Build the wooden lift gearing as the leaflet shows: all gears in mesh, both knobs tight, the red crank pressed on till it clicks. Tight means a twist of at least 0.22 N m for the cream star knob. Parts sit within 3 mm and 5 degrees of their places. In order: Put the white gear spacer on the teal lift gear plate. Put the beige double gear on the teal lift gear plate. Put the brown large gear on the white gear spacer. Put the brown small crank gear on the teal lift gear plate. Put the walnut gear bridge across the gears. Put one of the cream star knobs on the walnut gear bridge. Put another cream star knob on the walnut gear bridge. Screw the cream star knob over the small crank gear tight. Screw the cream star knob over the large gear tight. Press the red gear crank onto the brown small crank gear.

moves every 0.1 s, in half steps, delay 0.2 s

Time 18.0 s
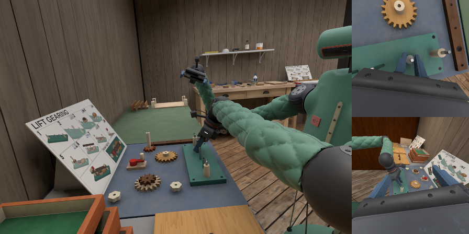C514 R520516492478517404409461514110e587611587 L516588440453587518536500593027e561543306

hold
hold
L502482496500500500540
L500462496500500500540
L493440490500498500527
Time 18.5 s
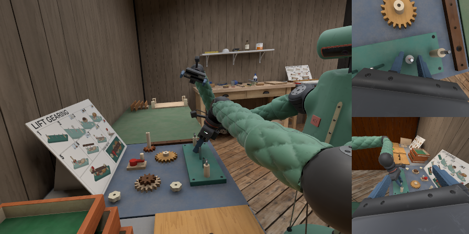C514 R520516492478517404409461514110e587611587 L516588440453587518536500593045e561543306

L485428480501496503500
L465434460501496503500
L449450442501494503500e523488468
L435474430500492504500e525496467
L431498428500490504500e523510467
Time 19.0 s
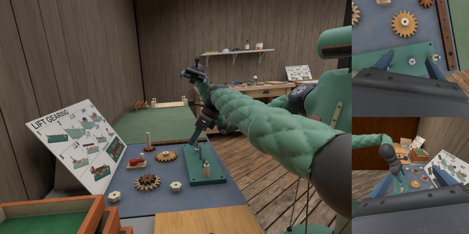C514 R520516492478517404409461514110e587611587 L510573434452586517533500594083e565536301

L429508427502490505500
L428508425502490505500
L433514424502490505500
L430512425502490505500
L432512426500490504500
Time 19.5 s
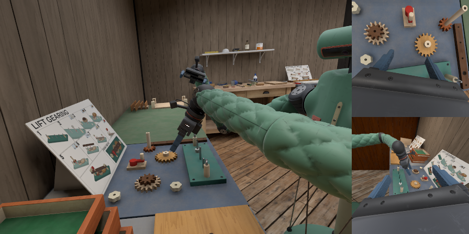C514 R520516492478517404409461514110e587611587 L491574414447584513525500597083e572540292

L433512429500490504500e510514487
L438510433502492505500e509512489
L447508442502494505500
L465514460500494504500
L479514478
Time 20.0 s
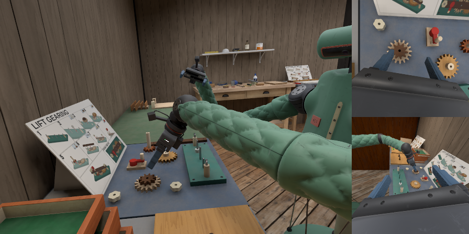C514 R520516492478517404409461514110e587611587 L473578395443582510517500599083e576543286

L493508490
hold
hold
hold
L502510501
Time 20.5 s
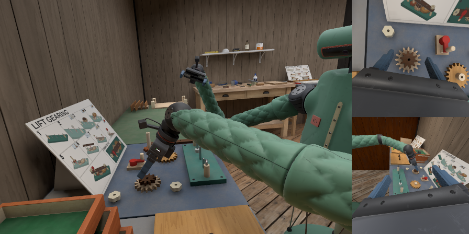C514 R520516491478517404409461514110e587611587 L469580391442581509515500599083e577545286

L501522498
L501530498
L501528498
L501526498
L501520498
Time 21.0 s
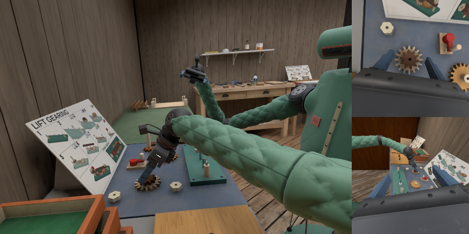C514 R520516491478517404409461514110e587611587 L469587391442581509515500599083e577548286

L503510499
hold
hold
L502496501
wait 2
L503496499500500500460
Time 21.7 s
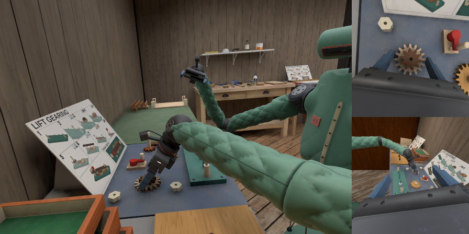C514 R520516491478517404409461514110e587611587 L468590390442581509515500599083e577549285

L503496499500500500460
L503496499500500500460
L502498501500500500460
L502498501500500500490
L502498501500500500490
L503490499500500500490
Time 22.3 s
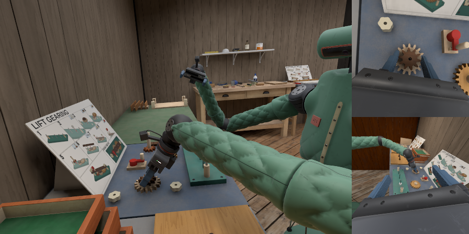C514 R520516491478517404409461514110e587611587 L469590390442581509515500599058e577549285

L504474500e491490509
L516460509500502500500e496482505
L536454522500506500500
L559458535500510500500
L572458545500514500500
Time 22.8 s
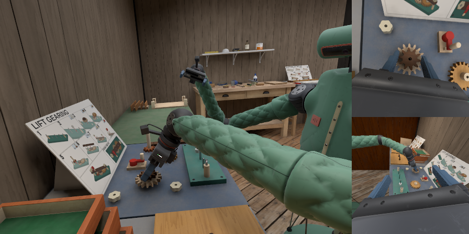C514 R520517491478517404409461514110e587611587 L472583393442581510517500599058e577546285

L581464549500514500500
L583466550500514500500e499484502
L583466550500514500500
L583466550501514498500
L584466552501516498500
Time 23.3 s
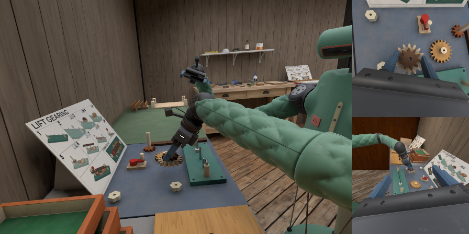C514 R520516491478517404409461514110e587611587 L493574406443581517529500596058e579541284

L582466552500516500500e490484513
L577470547500514500500e489482515
L569476541500512500500e487490514
L553492532500510500500e487500514
L529512517e490512507
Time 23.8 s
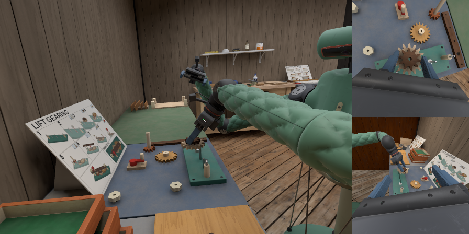C514 R520516492478517404409461514110e587611587 L514566419446581524541500591058e577536286

L511520505e495518502
L504512500e497510501
L503506497
L503500499
hold
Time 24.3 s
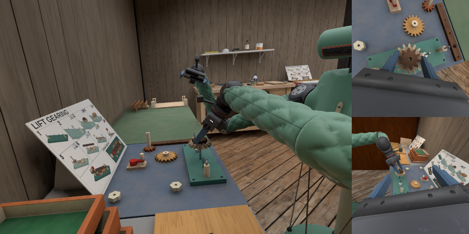C514 R520517491478517404409461514110e587611587 L517570422447581525543500590058e577538287

L503498499
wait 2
L502502501
L502508501
L502510501
L503510499
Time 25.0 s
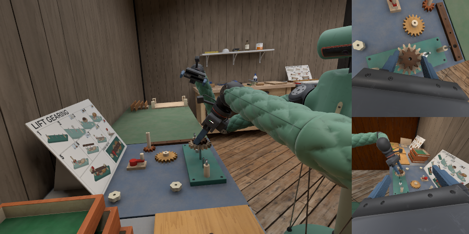C514 R520516492478517404409461514110e587611587 L518571422447581525543500590058e576538287

L503512499
L503516499
L503526499
L503536499
L501540498
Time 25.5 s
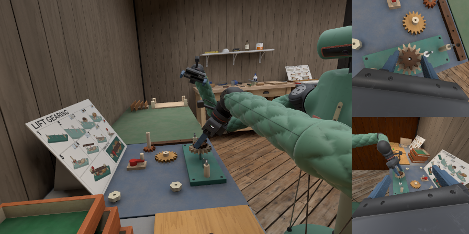C514 R520516492478517404409461514110e587611587 L518576422447581525543500590058e576541287

L503536499
L503526499e498516499
L503518499e498510499
hold
hold
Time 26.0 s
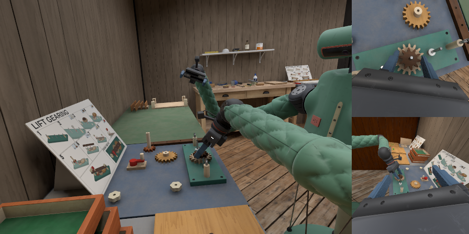C514 R520516492478517404409461514110e587611587 L518585422447581525543500590058e576546286

L502500501
hold
L502500501500500500514
hold
hold
hold
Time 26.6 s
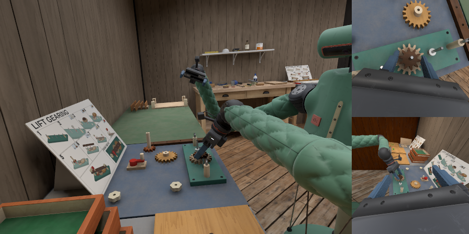C514 R520516492478517404409461514110e587611587 L518585422447581525543500590072e576546286

hold
hold
L500482500
L495466502
L475462511500498500500
L451466522500494500500
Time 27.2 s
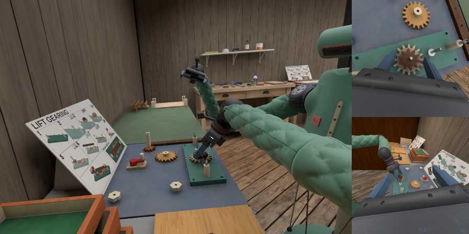C514 R520516492478517404409461514110e587611587 L517582423447581525543500590072e576544287

L430480535500490500500e453488556
L419492541500490500500e449492565
L414496541500490500500e449504565
L415498539500488500500e450504568
L423498536501490503500
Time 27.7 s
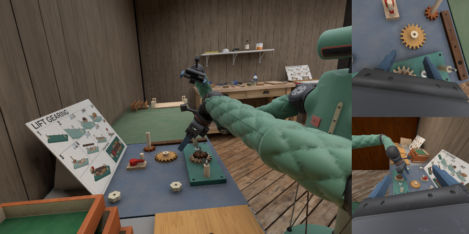C514 R520517492478517404409461514110e586611587 L498578431446581521536500593072e565542300

L437500529501492503500
L457504518501494503500
L477510512499496502500
L492508503
L498500499
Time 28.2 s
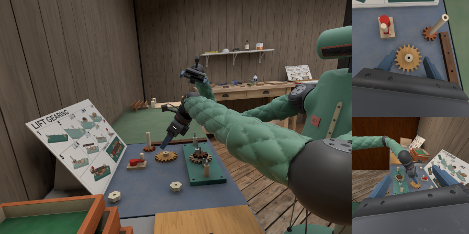C514 R520516492478517404409461514110e587611587 L482580439444581517529500596072e557542311

hold
hold
L501510498502500501478
L499522497
L500528496
L500530496
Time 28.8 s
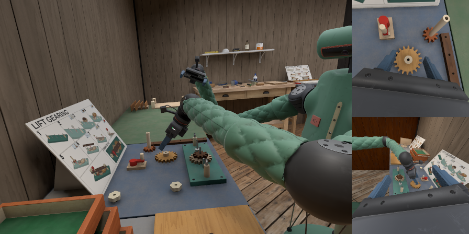C514 R520516492478517404409461514110e587611587 L482582439444581517529500596059e557544312

L502526496
L502522496e495512507
Re500504496
L503502499500500500500e497502507
Le495506507
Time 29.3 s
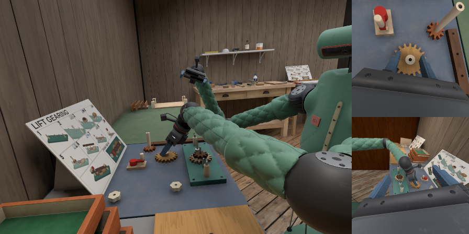C514 R520516492478517404409461514110e587610587 L481589438444581517529500596050e557547311

hold
hold
hold
hold
L501496498
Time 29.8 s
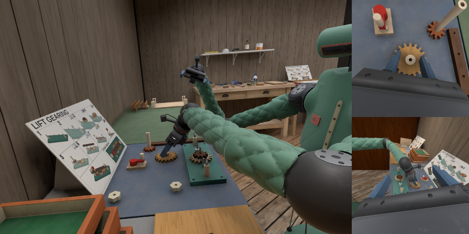C514 R520516492478517404409461514110e587610587 L481590438444581517529500596050e557547311

L501496498
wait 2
L501496498500500500460
L501496498500500500460
L503496499500500500460
hold
